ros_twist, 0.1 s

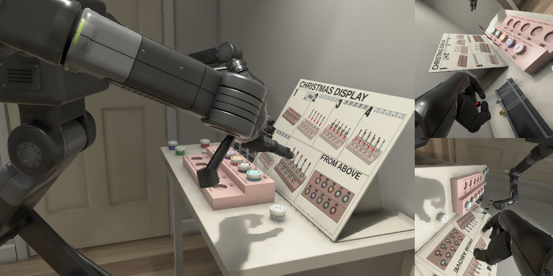R 533 -216 177, 71 50 -50, -58 81 0, 25, tips 15 19 125, 15 75 126, 6 43 74, -10 40 66, -21 39 59. L 488 307 143, 28 9 -95, -40 92 -3, 0, tips 17 -35 107, 19 -55 108, 7 -44 65, -10 -42 58, -22 -41 52. Base. Camera 488 -840 367, -13 96 -26, 99 13 0

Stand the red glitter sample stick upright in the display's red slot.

right_twist: {linear: {x: 0.000, y: 0.000, z: 0.000}, angular: {x: 0.00, y: 0.00, z: 0.00}}
right_gripper: {position: 0.026}
right_thumb: {thumb_x: 0.000, thumb_y: 0.000, thumb_z: 0.000}
right_index: {index_x: 0.000, index_y: 0.000, index_z: 0.000}
right_middle: {middle_x: 0.000, middle_y: 0.000, middle_z: 0.000}
right_ring: {ring_x: 0.000, ring_y: 0.000, ring_z: 0.000}
right_little: {little_x: 0.000, little_y: 0.000, little_z: 0.000}
left_twist: {linear: {x: -0.015, y: -0.139, z: 0.145}, angular: {x: 0.24, y: -0.56, z: 0.01}}
left_gripper: {position: 0.000}
left_thumb: {thumb_x: 0.000, thumb_y: 0.000, thumb_z: 0.000}
left_index: {index_x: 0.000, index_y: 0.000, index_z: 0.000}
left_middle: {middle_x: 0.000, middle_y: 0.000, middle_z: 0.000}
left_ring: {ring_x: 0.000, ring_y: 0.000, ring_z: 0.000}
left_little: {little_x: 0.000, little_y: 0.000, little_z: 0.000}
cmd_vel: {linear: {x: 0.000, y: 0.000}, angular: {z: 0.00}}
